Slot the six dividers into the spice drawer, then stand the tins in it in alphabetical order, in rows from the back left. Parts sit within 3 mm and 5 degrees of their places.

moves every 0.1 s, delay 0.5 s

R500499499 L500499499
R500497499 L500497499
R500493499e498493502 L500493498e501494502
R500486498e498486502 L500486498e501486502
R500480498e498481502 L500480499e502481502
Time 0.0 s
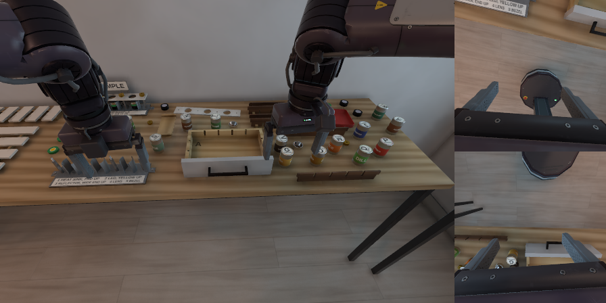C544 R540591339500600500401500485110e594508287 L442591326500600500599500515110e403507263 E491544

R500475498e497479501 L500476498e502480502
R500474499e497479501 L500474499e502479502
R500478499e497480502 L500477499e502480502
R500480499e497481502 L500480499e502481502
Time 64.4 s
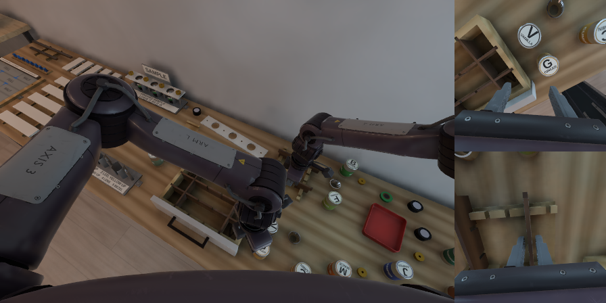C555 R561681340500600500450500413011e598566295 L516657286499600500539500408066e453559308 E500555

R499487499e501492502 L494499499
R499473499e506484500 L487499500
R499461498e510480497 L481499501
R498454498e510478496 L476499501
R494452497500497500500e507479498 L473499501
R489456496500493500500e503481500 L470500502
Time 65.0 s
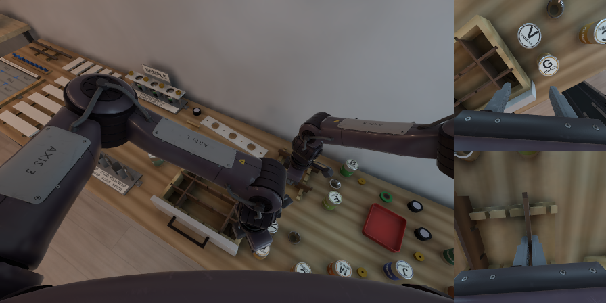C555 R561681340500600500450500413005e598566295 L516657286499600500539500408066e453559308 E500555

R482471493499488500500e496486505 L468500503
R476486492499484500500 L468499503
R473495491500482500500 L468500502
R472498492500482500500 L468500502
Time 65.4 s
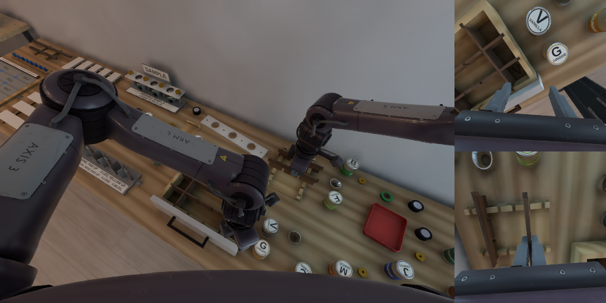C555 R560662340500600501451501413005e603556293 L507656287500600500539500408066e446557308 E500555

R473499492500483500500 L469499502e470492492
R474499491500483500500 L469499503e468491491
R474499491500482500500 L469500502e467493489
R474499491500482500500 L469500502e469494487
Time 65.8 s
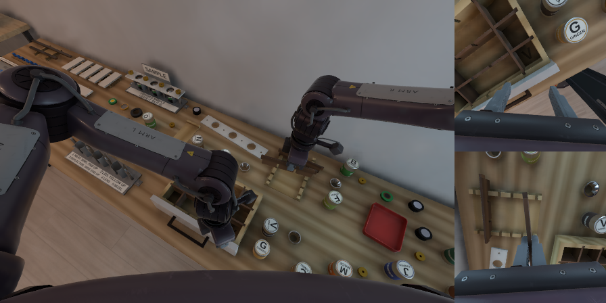C555 R552651338500600500469500405005e603549294 L494656289500600500539500408066e432555307 E500555

R474499491501483500500 L469499503e468494485
R474499491501483500500 L469500502e469495483
R474499491500482501500 L470500502e470495482
R475500491500482500500 L471500502e472496480
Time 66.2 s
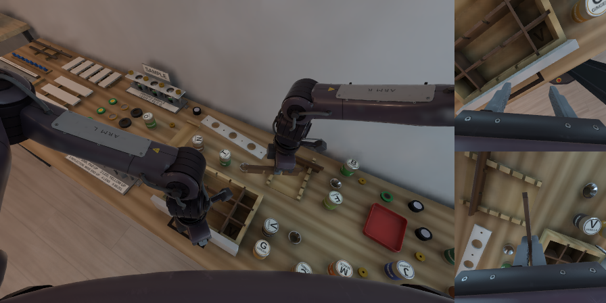C555 R541651334500600500497500400005e597549298 L480656290500600500539500408066e419552304 E500555

R475500491500483500500 L473499502500500500500e472501478
R474500492500483500500 L476500502e474505478
R475499491500482500500 L480499501
R475497492500482500500 L483498501
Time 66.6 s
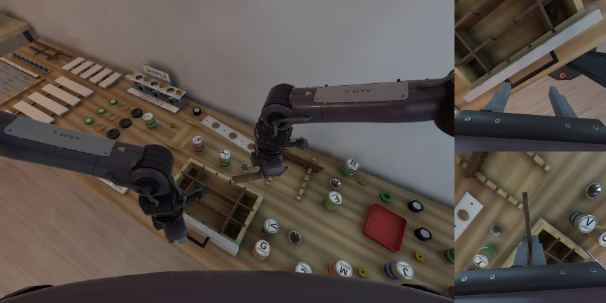C555 R529652331500600500524500403005e589549302 L467657291500600500539500408066e405551297 E500555

R476500491500483500500 L487500500
R476500491500483501500 L491500500
R476501491500482501500 L496499500
R476502492500483500500
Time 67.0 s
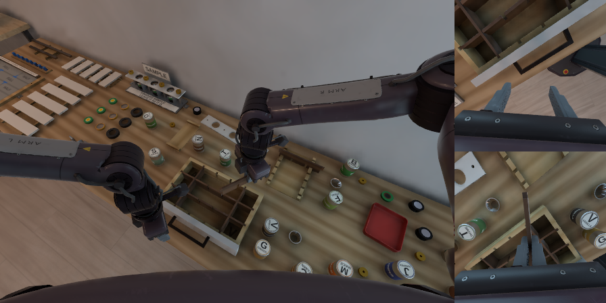C555 R517651327500600500550500413005e581548305 L455656293500600500539500408066e393550286 E500555

R478506492500485500500e473500502
R481511493500487500500
R488514495501491501500
R495516497501495501500
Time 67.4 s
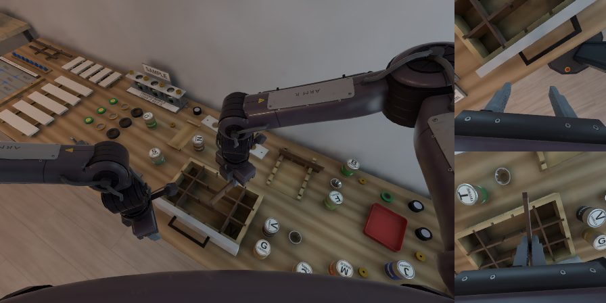C555 R506651324500600500571500430005e571547308 L450656293500600500539500408066e387550281 E500555

R499510498
hold
R501499499500500500500
hold
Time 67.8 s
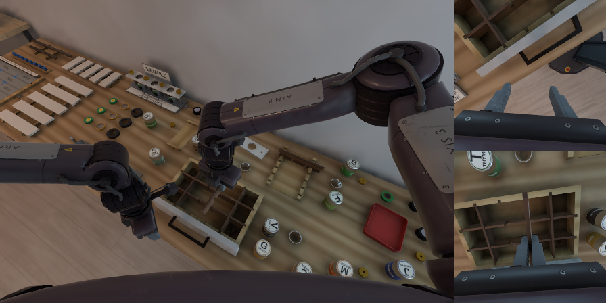C555 R497655321500600500585500448005e560548309 L450656294500600500539500408066e387550280 E500555

hold
hold
R503499500
L502499499
hold
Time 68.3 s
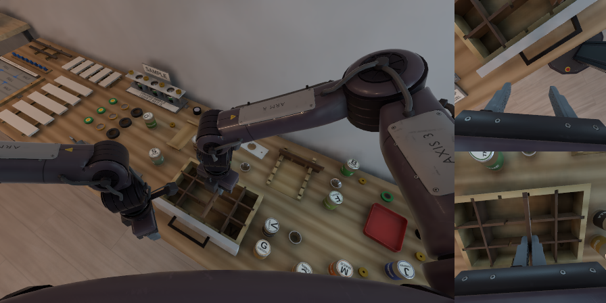C555 R496659321500600500587500450005e558551309 L450656294500600500539500408066e387550280 E500555

hold
hold
R501505497
R501511497
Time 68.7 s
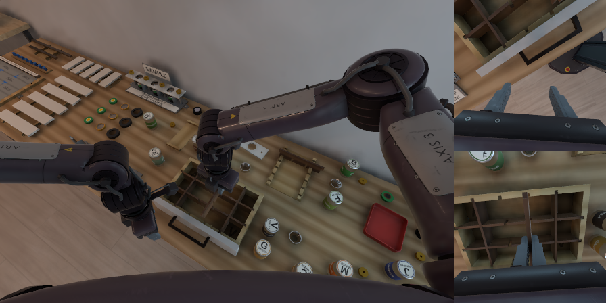C555 R496659321500600500587500450005e558550309 L450656294500600500539500408066e387550280 E500555

R501513498
R501513498
R501509499
R501504499
R501501499
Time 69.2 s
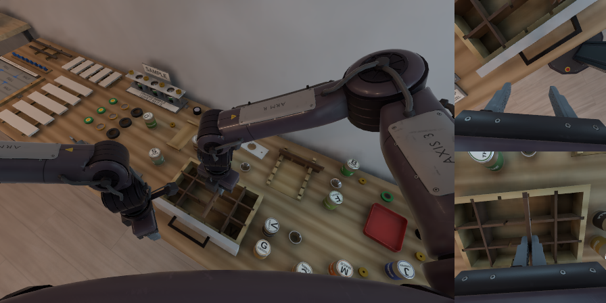C555 R496660321500600500587500450005e558551309 L450656294500600500539500408066e388550281 E500555

hold
hold
hold
R501500499
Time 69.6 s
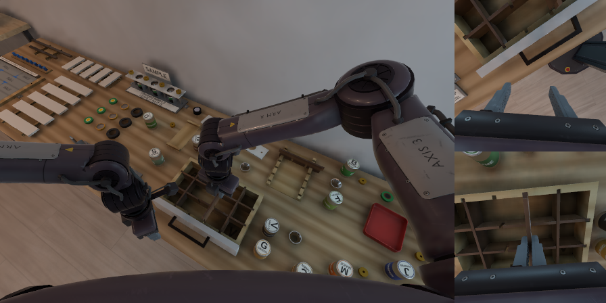C555 R496665320500600500587500450005e557555309 L450656294500600500539500408066e388550281 E500555

R501502499
R501504499
R501504499
R501504498
R500502497
hold
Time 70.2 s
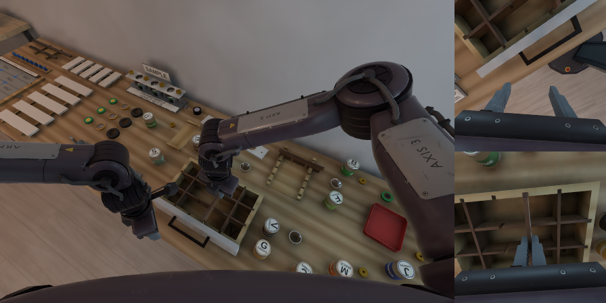C555 R496666321500600500587500450005e557555309 L450656294500600500539500408066e388550281 E500555

R502500499
R505500500
R505500500
R503502498
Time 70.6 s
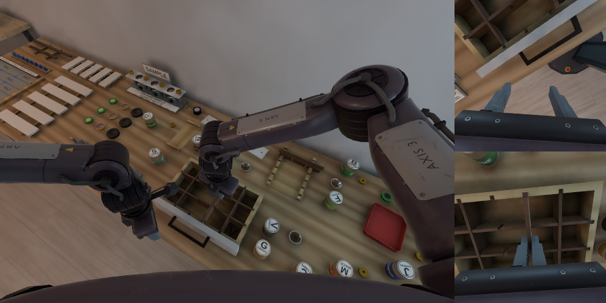C555 R496668320500600500587500450005e556556309 L450656294500600500539500408066e388550281 E500555

R501503497
R499504497
R499504498
R500504499
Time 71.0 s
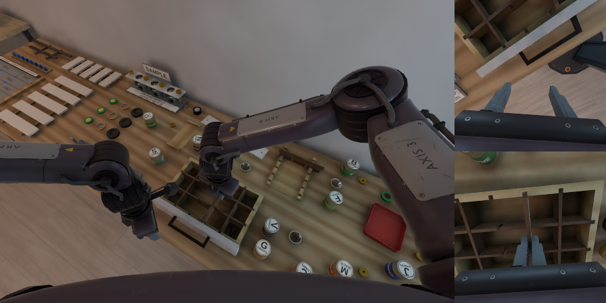C555 R496669320500600500587500450005e557557309 L450656294500600500539500408066e388550281 E500555

R501505499
R501505499
R501505499
R501504499
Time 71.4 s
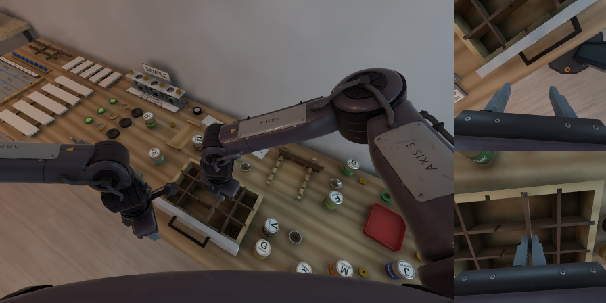C555 R497670320500600501587500450005e556558308 L450656294500600500539500408066e387550281 E500555

R500502500
R499502500
R499502502
hold
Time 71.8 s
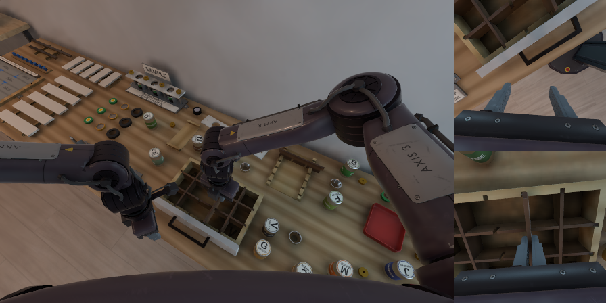C555 R497673320500600500587500450005e556559308 L450656293500600500539500408066e387550281 E500555

R499502500
R499499498
R500498496
R502498496
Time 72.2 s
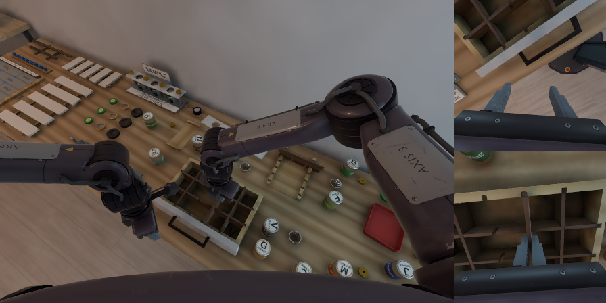C555 R496673320500600500587500450005e555560308 L450656294500600500539500408066e387550281 E500555

R503499497
R503500498
R502500499
R501500499
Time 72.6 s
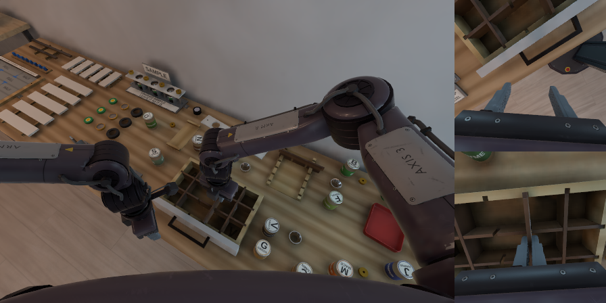C555 R496674320500600500587500450005e554561308 L450656294500600500539500408066e387550280 E500555

R501502499
R501504499
R501505499
R501505499
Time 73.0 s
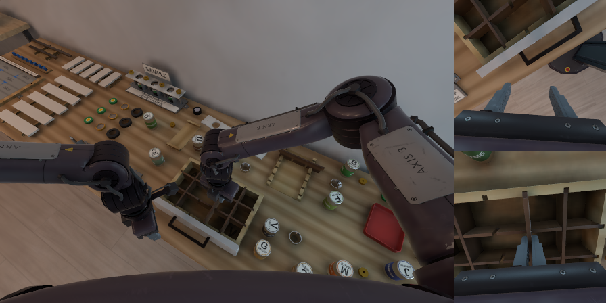C555 R496674320500600501587501450005e555560308 L450656293500600500539500408066e388550280 E500555

R501505499
R501505499
R501504499
R501504499
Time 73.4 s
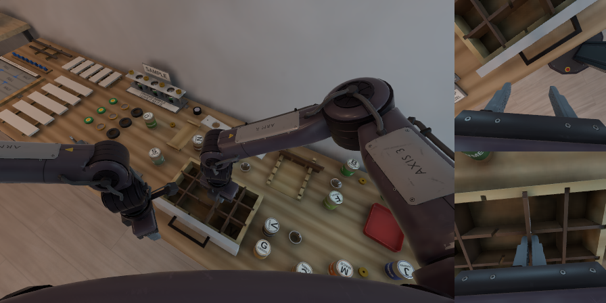C555 R496675320500600500587500450005e555561308 L450656294500600500539500408066e388550281 E500555

R501504499
hold
hold
R501499499
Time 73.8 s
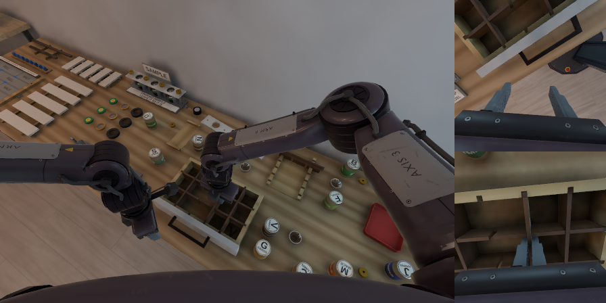C555 R496678320500600500587500450005e554563308 L450656294500600500539500408066e388550281 E500555

hold
hold
hold
R501499499500500500511
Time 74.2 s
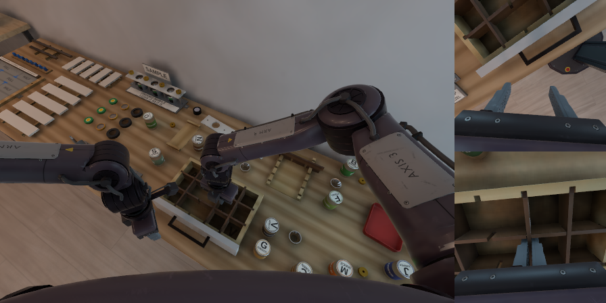C555 R496679321500600500587500450005e553564308 L450656294500600500539500408066e387550281 E500555

hold
hold
hold
hold
hold
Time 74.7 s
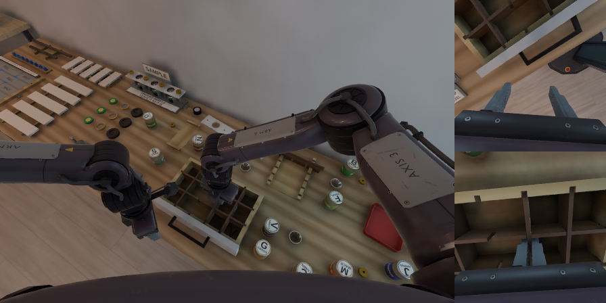C555 R496679321500600500587500450005e554564307 L450656294500600500539500408066e388550281 E500555

hold
hold
R501488499 L507500498
R501475499 L515500497
R502462499 L522499496
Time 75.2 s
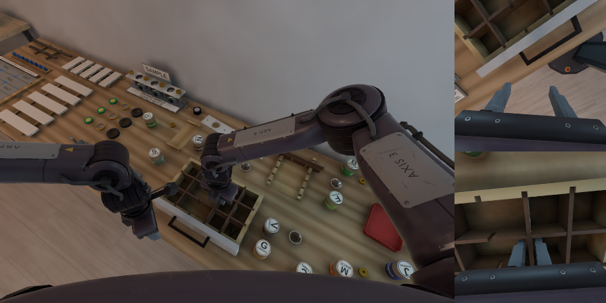C555 R496679321500600500587500450016e554564307 L450656294500600500539500408066e388550281 E500555

R505455500500501500503 L526499495
R515461506500508500500 L530499493
R526473512500515500500 L533499494
R532486515500518500500e526490498 L534499494e533503524
R534495516499518500500 L534499494
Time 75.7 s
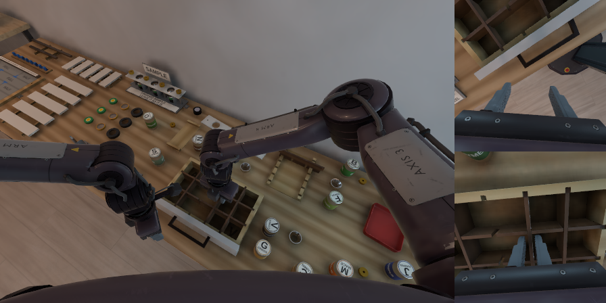C555 R496674321500600500587500450016e556561308 L453656293500600500539500408066e390550283 E500555

R534498516499518500500 L533500494
R534499515500518500500 L533500493
R533499515501518500500 L533499493
R533499516500518500500 L533499493
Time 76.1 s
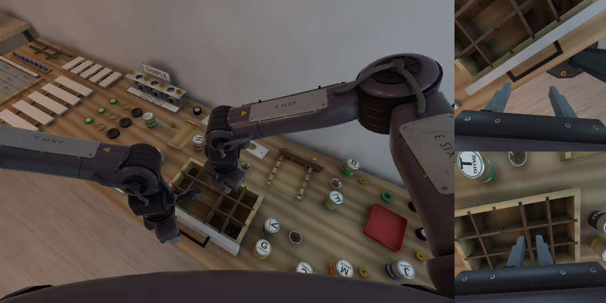C555 R502657324500600501580500440019e565551309 L466656291500600500539500408066e401553294 E500555

R533500516500518500500 L534499494
R533500515500518500500 L533500494e536505508
R533499515500519499500 L533500493e533503507
R532499516500519499500 L532499493e534503504
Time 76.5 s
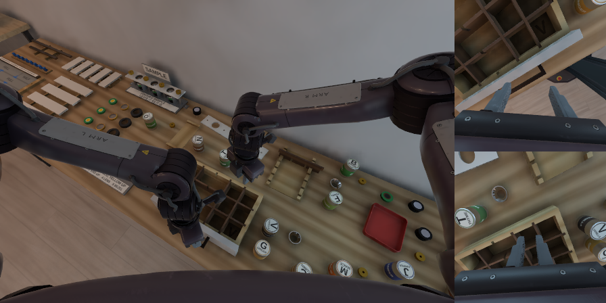C555 R517656331500600500560500420019e576550306 L480656288500600500539500408066e415556302 E500555

R531499515500518500500 L532499493e536494504
R532500515500518500500 L532500494e537492502
R533499515501518500500 L532501494e534499499
R532499515501518500500 L531502494
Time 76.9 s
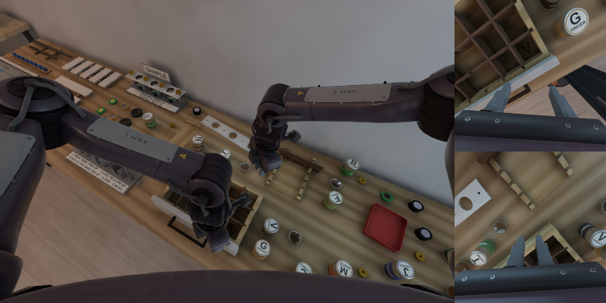C555 R529656337500600500539500408019e586551303 L493656286500600500539500408066e431559307 E500555

R531499516500518500500 L528504494
R531499516500518500500 L525506495
R530500516500518499500e499502500 L519507496
R531501514500518499500e498502502 L514509496
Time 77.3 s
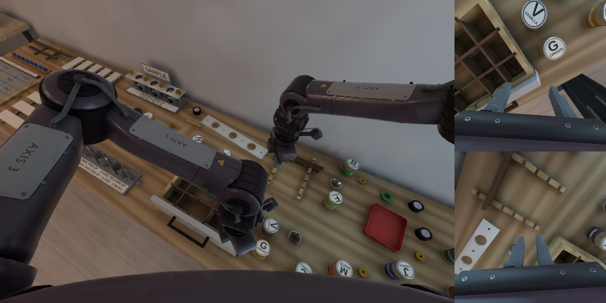C555 R546656346500600500507500400019e593552300 L509656283500600500539500408066e448557308 E500555

R528504514500516500500 L509510497
R525509512500514500500 L504509498
R516513508501510500500 L500505499
R509514504501506500500
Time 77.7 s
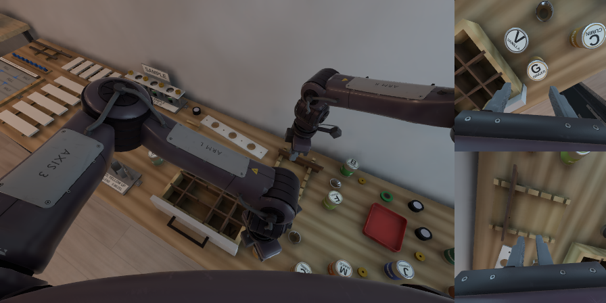C555 R560656353499600500479500402019e597553298 L522658281499600500539500408066e460560306 E500555

R503509500
L499499499
hold
hold
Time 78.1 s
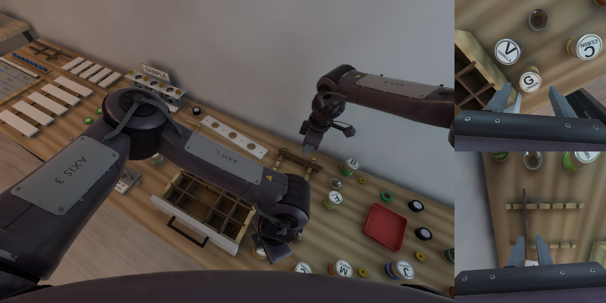C555 R573659360500600499455499411019e596555298 L527663280500600500539500408066e465563305 E500555

hold
hold
L498500499
R497499498
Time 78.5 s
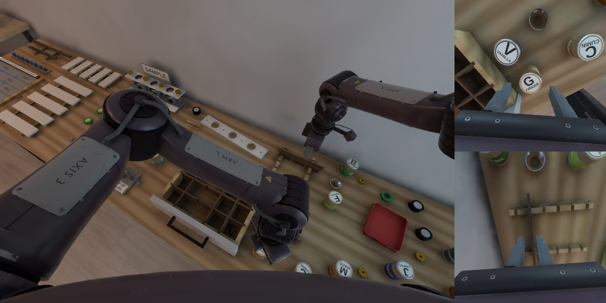C555 R576663361500600500450500413019e595558298 L527663280500600500539500408066e465564304 E500555

hold
hold
hold
R499506498 L499507499
R499515497 L500514498
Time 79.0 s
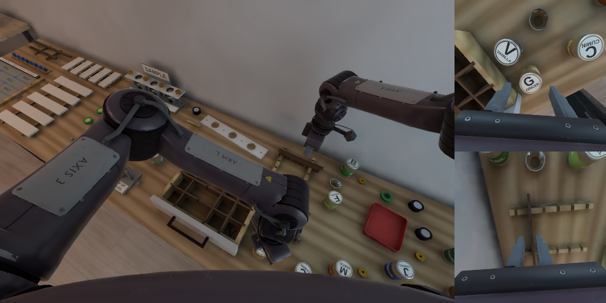C555 R576663361500600500450500413019e595558298 L527663280500600500539500408066e465564304 E500555

R499525497 L500516498
R499530499 L500515499
R499526499 L499512499
R499519499 L499509499
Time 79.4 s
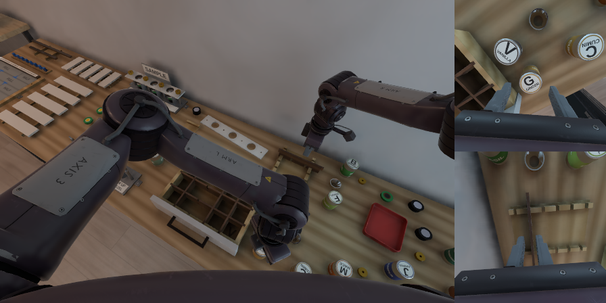C555 R576664361500600500450500413019e595558298 L527663281500600500539500408066e465564305 E500555

R499511498 L499505499
R499505498 L499502498e502498500
R500501498
hold
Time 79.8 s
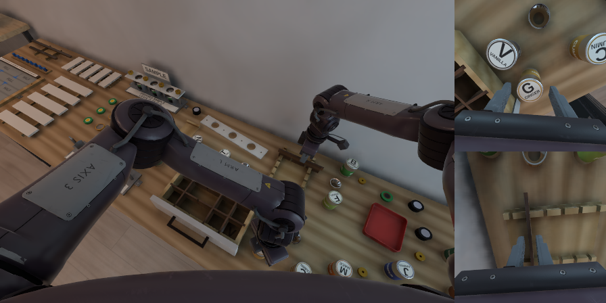C555 R575675361500600500450500413019e591564299 L527671280500600500539500408066e466568303 E500555

R499499498
R499499498500500499481 L499499500500500500471
hold
hold
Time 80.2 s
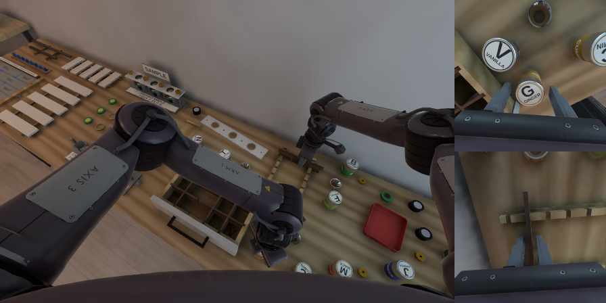C555 R576680361500600500450500413019e588568299 L527673280500600500539500408066e467569303 E500555

hold
hold
hold
hold
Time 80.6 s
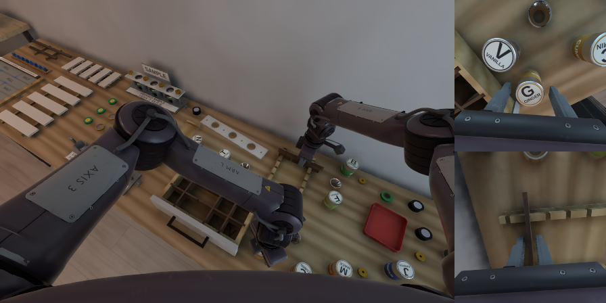C555 R575680361500600500450500413019e588569299 L527673280500600500539500408066e467568303 E500555

hold
hold
L499500499500500500490
hold
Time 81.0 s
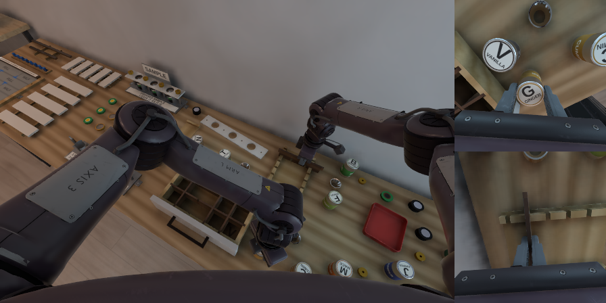C555 R576680361500600500450500413005e588569299 L527673280500600500539500408045e467568303 E500555

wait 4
R499486499 L499491499
R499473499 L499480499
R499460498e512475499 L499470498
R498453497 L499463498
R492452496500497500500 L499458499
R484457493499493500500 L497458500e496470505
R474471490499488500500 L486465505501501500500e488465506
R466486487500484500500 L474473510e474469507
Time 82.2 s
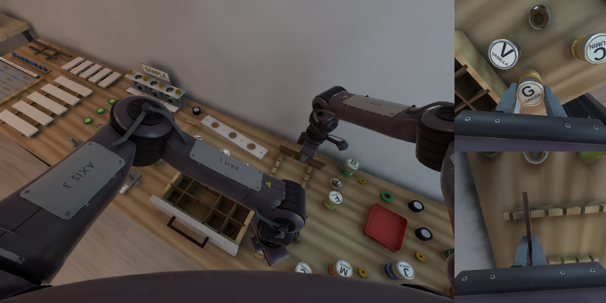C555 R575673361500600500450500413005e591565299 L527667280500600500539500408045e466566303 E500555

R462494486500483500500 L466483514499501500500e468471505
R462497486500482500500 L462492517499502500500e465476503
R463499486500482500500 L460496517e462486501
R463499486500482500500 L460498516500501500500e460492499
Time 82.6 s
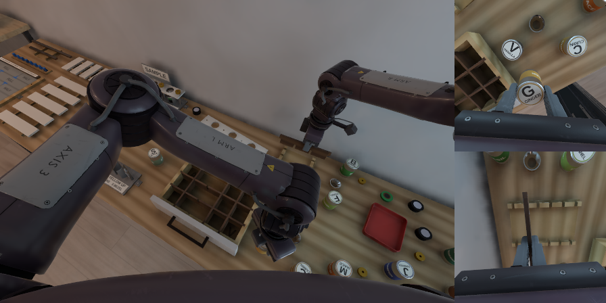C555 R571653359500600500457500410005e597553297 L526649281500600500538500408045e464556306 E500555

R463499485500482500500 L461499516500502500500e458493497
R463499485500483500500 L461500517e456499495
R462499486500483500500 L460500517501501500500e456501492
R462500486500482500500 L460500516501502501500
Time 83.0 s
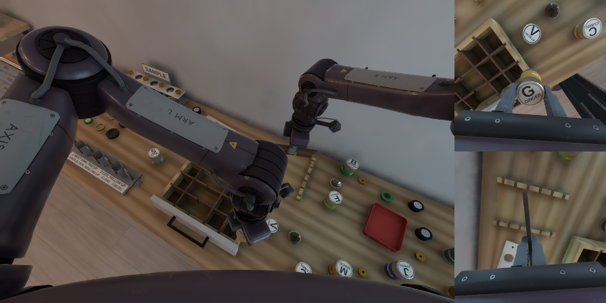C555 R555651353500600500483500401005e595550299 L511643288500600500536500407045e451543308 E500555

R463499486500482500500 L460499517500502501500
R463499486500483501500 L461499517
R464499486500483501500 L461499517500501500500
R464499486500482500500 L461499517500502500500
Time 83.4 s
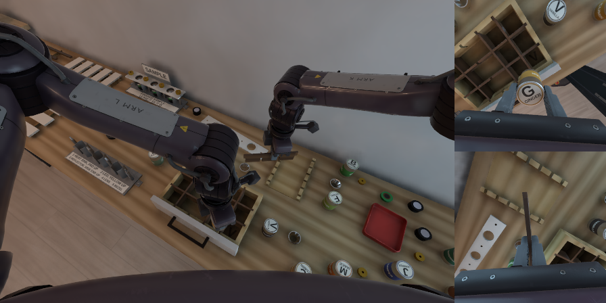C555 R539652348500600500510500401005e589550302 L494643296500600500534500406045e432541307 E500555

R464499486500482500500e469497506 L461500516e471495481
R464499486500483500500 L462500517501501500500e475495481
R464499486500483500500 L462499517501502500500e475499480
R465500486500483500500 L462498516e476508480
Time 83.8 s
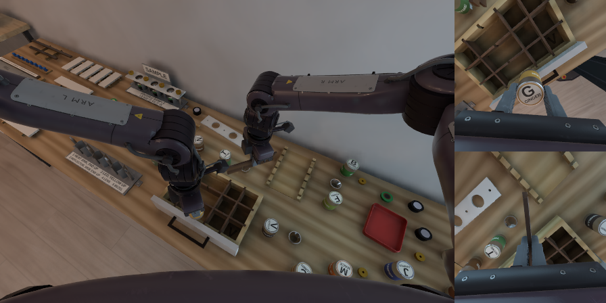C555 R522652342500600500537500407005e580550305 L477643304500600500532500405045e414539301 E500555

R465501486501482500500 L463499516500501501500e478509481
R466503486501482500500 L464500515500502501500e484504484
R469506487500484501500 L469499514
R474510489500487501500 L475498512
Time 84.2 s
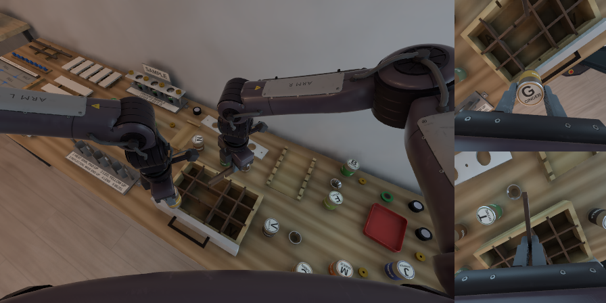C555 R506651336500600500561500421005e568548308 L460643312500600500529500404045e400537292 E500555

R483514492500492500500 L481499509500501500500
R492515496500496500500 L487499506
R498510498 L494499503
hold
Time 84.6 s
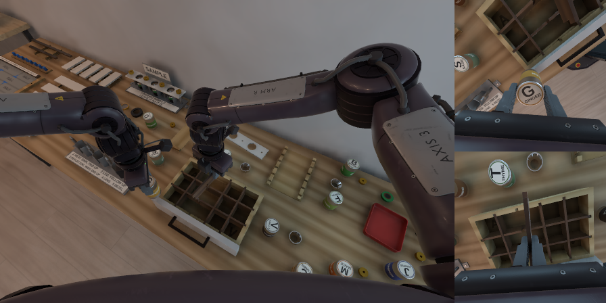C555 R492652331501600501579500438005e554548309 L445643318500600500527500404045e390539283 E500555

hold
hold
hold
hold
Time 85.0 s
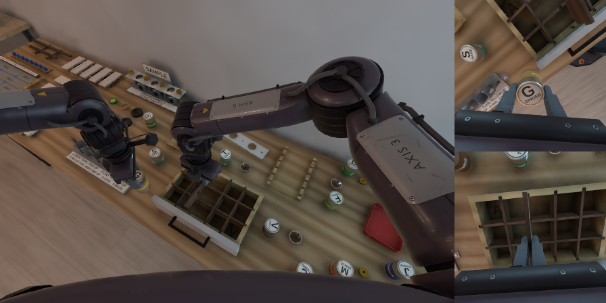C555 R483659328501600500587499450005e545552307 L435643323500600500526500403045e387540279 E500555

R502499499
R503499499 L502498498
L503498498
hold
hold
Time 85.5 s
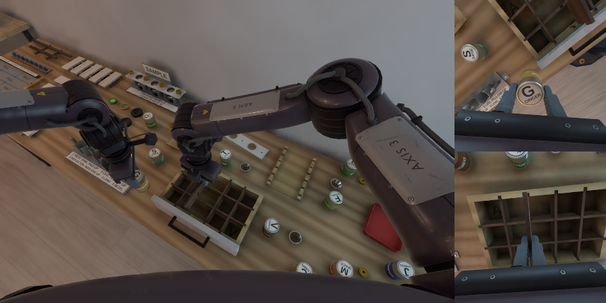C555 R483659328500600500586500450005e545553307 L435643323500600500526500403045e387540279 E500555

hold
R501505498
R501510497
R501513497
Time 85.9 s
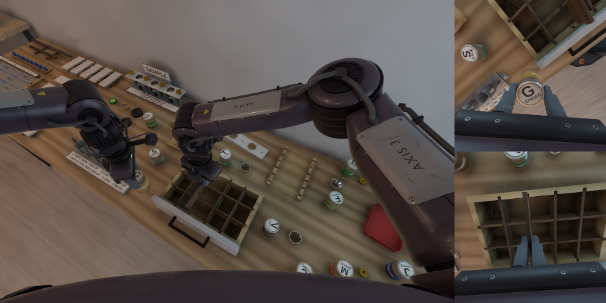C555 R484659328500600500586500450005e545553307 L435643323500600500526500403045e387540279 E500555

R501513498
R501509499501499500500 L501499499
R501505499
R502502498500500500500
hold
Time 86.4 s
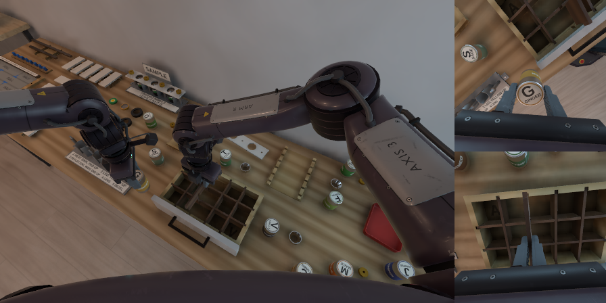C555 R484661328500600500586500450005e545554307 L435643323500600500526500403045e387540279 E500555

hold
R501499499
hold
R501500499
